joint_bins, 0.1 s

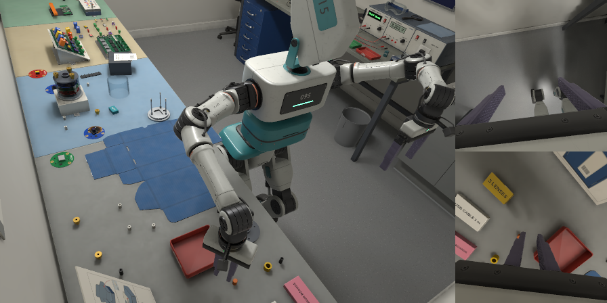R joints 120 57 -135 62 -67 81 -128, 512 -525 81, 0 0 -100, -81 -58 0, 28. L joints 122 29 -102 81 -63 98 -129, 490 155 235, 0 0 -100, 0 -100 0, 128. Torso joints 295. Base. Camera 844 -822 948, -59 44 -68, 50 86 11

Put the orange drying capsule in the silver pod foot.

121 128 138 130 123 129 146 55 128 128 128 128 128 128 128 255 129 128 128 128
